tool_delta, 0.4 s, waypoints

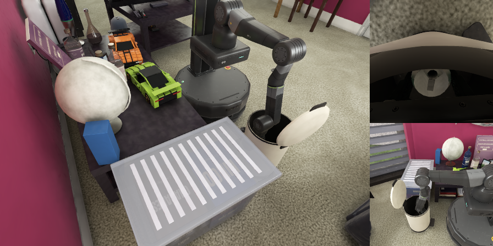R 421 1011 735, 0 100 0, 20 0 98, 63. Camera 1137, 1 73 68, 100 -2 0

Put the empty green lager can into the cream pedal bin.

R500499501500500500521
